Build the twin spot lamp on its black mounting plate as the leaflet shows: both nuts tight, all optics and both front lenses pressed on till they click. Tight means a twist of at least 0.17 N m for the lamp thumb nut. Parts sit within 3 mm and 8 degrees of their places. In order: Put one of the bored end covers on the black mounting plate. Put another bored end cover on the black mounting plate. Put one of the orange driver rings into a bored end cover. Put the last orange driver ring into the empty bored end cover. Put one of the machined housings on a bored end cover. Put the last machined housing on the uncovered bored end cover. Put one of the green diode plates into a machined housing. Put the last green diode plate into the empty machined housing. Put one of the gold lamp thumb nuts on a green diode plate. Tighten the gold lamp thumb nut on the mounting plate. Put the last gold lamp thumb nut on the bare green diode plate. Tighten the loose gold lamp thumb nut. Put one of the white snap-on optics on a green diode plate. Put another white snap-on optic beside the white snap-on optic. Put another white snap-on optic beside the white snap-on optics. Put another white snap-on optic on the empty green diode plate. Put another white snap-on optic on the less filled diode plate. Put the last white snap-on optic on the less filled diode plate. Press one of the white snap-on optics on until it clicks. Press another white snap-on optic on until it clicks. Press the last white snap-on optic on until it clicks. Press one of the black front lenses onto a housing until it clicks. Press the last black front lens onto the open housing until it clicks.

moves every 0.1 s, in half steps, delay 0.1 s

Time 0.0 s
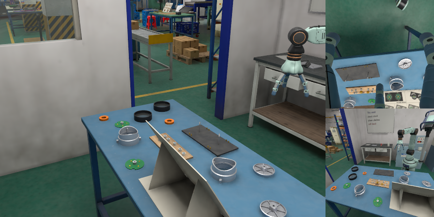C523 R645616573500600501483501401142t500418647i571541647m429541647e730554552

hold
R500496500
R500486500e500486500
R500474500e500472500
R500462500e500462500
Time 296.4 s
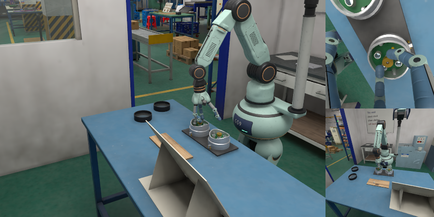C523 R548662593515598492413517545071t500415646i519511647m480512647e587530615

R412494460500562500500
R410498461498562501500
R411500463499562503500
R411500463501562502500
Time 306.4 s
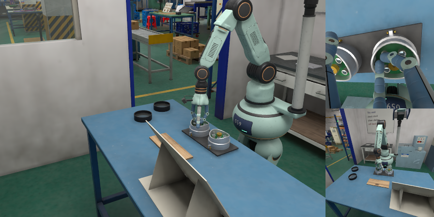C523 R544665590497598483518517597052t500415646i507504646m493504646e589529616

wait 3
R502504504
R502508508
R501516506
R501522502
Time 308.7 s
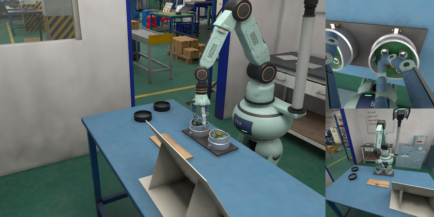C523 R547665591503599483484517597052t500415646i505506647m494506647e589529616

R520500512499404498500i499499499
R518504515499404498500
R514510517500408500500
R510516515500432500500
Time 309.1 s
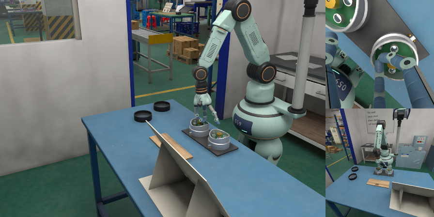C523 R552665594513598489423517562051t500415646i507503646m493503646e588530616

R505520509500460500500
R502522504500482500500
R503522501
R504524500i498501500m502501500
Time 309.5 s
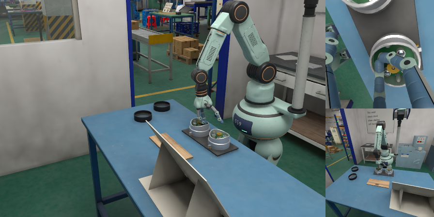C523 R553669596516599494407517531050t500415646i507502645m493502645e585532614

R507528501i496503500m502503501
R509528500i495506502m503506503
Ri493509502m504510503
Ri489511501m506512503
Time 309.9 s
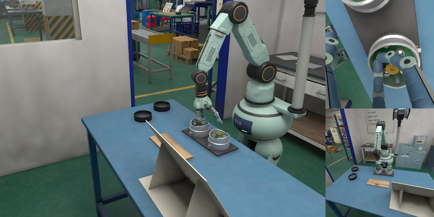C523 R553670596515599494406516531049t500415646i507500643m494499643e584532614

Ri488512501m506515503
R509524500
R504512500
R501498502501496497500
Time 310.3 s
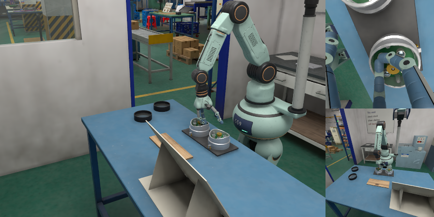C523 R553669596515599494406516531049t500415646i506503646m494502645e585532614

R499488510501470497500
R495482516502440499500i500496497m501496497
R496484518500414500500i501491496m502491496
R495490521500394500500m501491496
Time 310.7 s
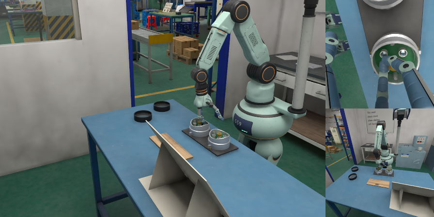C523 R553666598517598499402517508057t500415646i503510648m494512649e587531615

R493496520500386500500
R488500520500384500500
R485506518500384500500
R483510514500390500500
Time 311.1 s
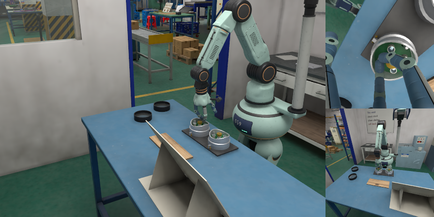C523 R551665602513599511427517433051t500415646i507502645m493504646e588530614

R487516509500420500500
R492520507501452502500
R497520504501478502500
R499520503
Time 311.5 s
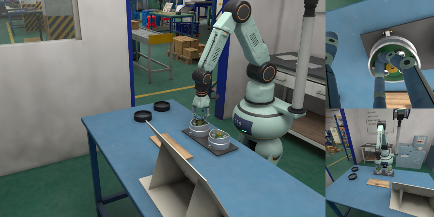C523 R548668605504599517479517404051t500415646i507502645m493504646e587531612

R502524504i498502500m502500500
R503528505i497505501m502502501
R504526507i495508503m503504503
Ri492511502m506506502
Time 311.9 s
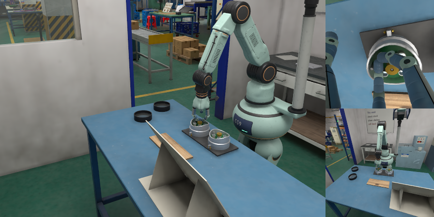C523 R548669605502599516482517403049t500415646i507499643m494500643e586532612

Ri489512501m508508502
Ri490513501m509510501
R501526506
R501512502
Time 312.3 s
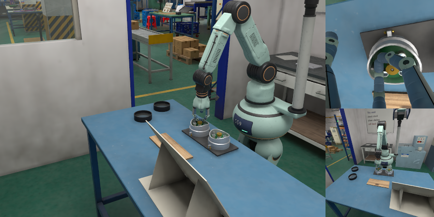C523 R548669605502599516482516403048t500415646i506501645m494502645e586531612

R500498500501496497500
R493488499502476499500
R485482497500452500500i500498498m500497498
R481482495500428500500
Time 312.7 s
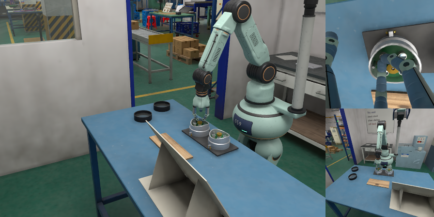C523 R547667605502599517490517402056t500415646i506510649m494510649e588531613

R479490495500410500500
R480496493500404500500
R483500489500406500500
R482504485498404501500
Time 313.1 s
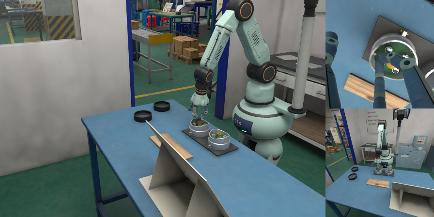C523 R543665604492599515550517415051t500415646i507503646m493503646e590529613

R484508484498408501500
R491514487501432502500
R495520491501460502500
R497522495500482500500
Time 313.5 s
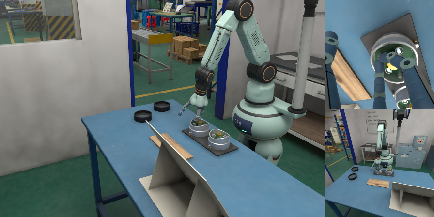C523 R539666600484598507591517462051t500415646i507503646m493503646e589529614

R497522499
R496524502i498501500m502501500
R496528502i497503501m503503501
R495526503i496506502m503505502
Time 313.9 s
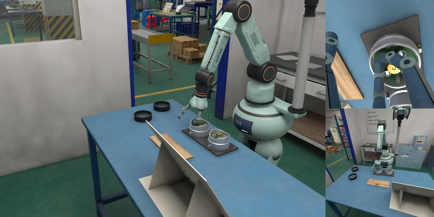C523 R539669600483598506594518469049t500415646i507501644m494501644e587531612

R493526504i494509503m505508503
Ri491512502m507510502
Ri490513502m509512502
R494524501
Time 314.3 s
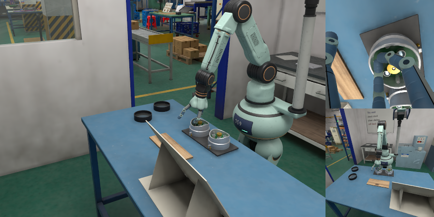C523 R539669600483598505593518469048t500415646i506500644m494500644e587531612

R494512501
R495498503
R496488502
R504480495i500497498m500497498
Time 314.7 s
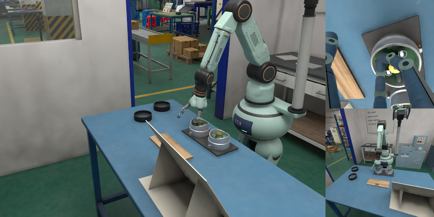C523 R538668600483598506594518469051t500415646i506506648m495506648e588530613

R518474474
R533474448
R547482424
R557490409
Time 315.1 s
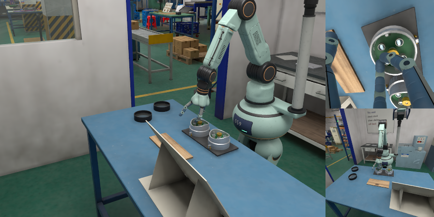C523 R542663594483598506593518469051t500415646i507504647m493504647e593528612

R559500408
R555506410499498498500
R548514421
R537520438
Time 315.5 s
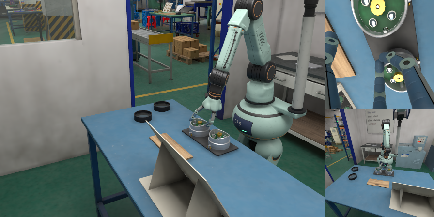C523 R555662572483598506594518470051t500415646i507503646m493504646e599528602

R521528468
R508530489
R500528500
R496524502
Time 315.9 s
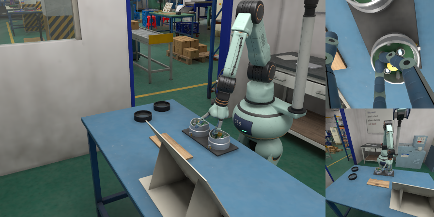C523 R559667566483598506594518470051t500415646i507503646m493504646e598531597

R496524502i498501499m502500499
R496528502i496503500m502502500
R495528503i495506500m503504501
Ri494510503m503508504
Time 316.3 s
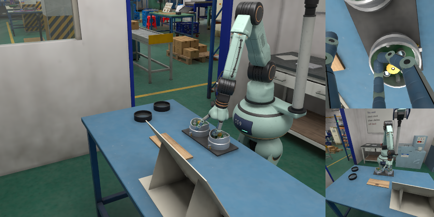C523 R559669566483598505594517470049t500415646i507499643m494500643e596532596

Ri492513502m506510503
Ri490513502m508512502
R494524501
R496510502
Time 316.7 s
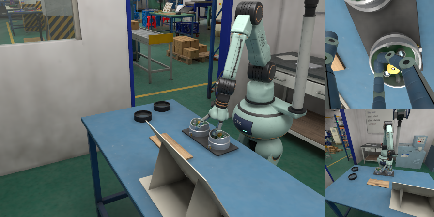C523 R559669566483598505594517469048t500415646i506501645m495501644e597532596

R498496501502504499500
R503486505500526500500
R510482510500552500500i500497498m501497498
R513482516500574500500m501492497
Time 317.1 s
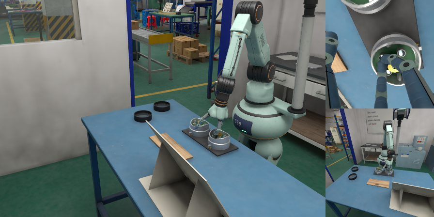C523 R559667566484599507591517462057t500415646i505511649m494511649e598531598

R513490516502588499500
R517496514502596499500
R520500512502598499500
R523504508500598500500
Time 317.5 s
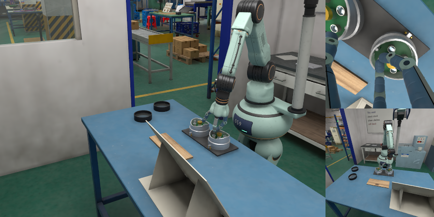C523 R563665570491599515551517416051t500415646i507503646m493504646e599530598

R523510504500592500500
R517516502502568499500
R510520501502540499500
R505522502500518500500
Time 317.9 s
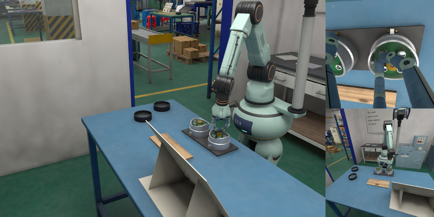C523 R567666571501598517491517402051t500415646i507503646m493504646e597532597

R504522503
R503524505m502501499
R503528505i497504500m503503500
R502528508i497507501m504506501
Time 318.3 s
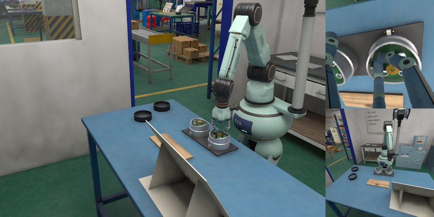C523 R568669571502599516482517403049t500415646i506500644m493501644e595533595

Ri496511503m506509502
Ri494513503m510510501
Ri491513502m513511500
R503524505
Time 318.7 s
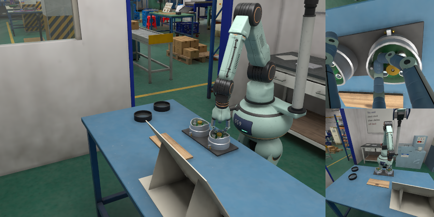C523 R568669571502599516482516403049t500415646i506501644m494501644e595533596

R501510502
R502496499502504499500
R505486493502530499500i500499500m500499500
R512482489502560499500
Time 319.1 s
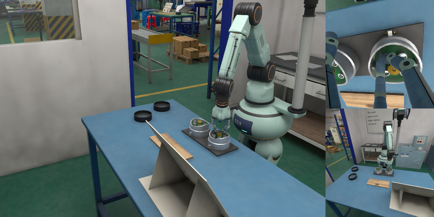C523 R568668572503599517481517403053t500415646i506507647m495507647e596532597

R516484487500586500500
R515490485500606500500
R514496483499614498500
R510500481499614498500
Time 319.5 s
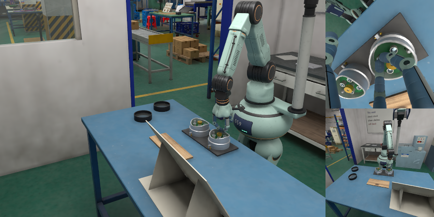C523 R571665569512599512429517432051t500415646i507503647m493503646e596531598

R507504480500616500500
R505510479500610500500
R503516485500582500500
R501520490500548500500
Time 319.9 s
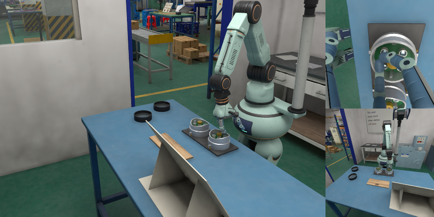C523 R573666564517599498402517509051t500415646i507503647m493503646e596531600

R502522495500522500500
R502522499
R504524500i497501499m502502499
R506528499i496504500m503504500
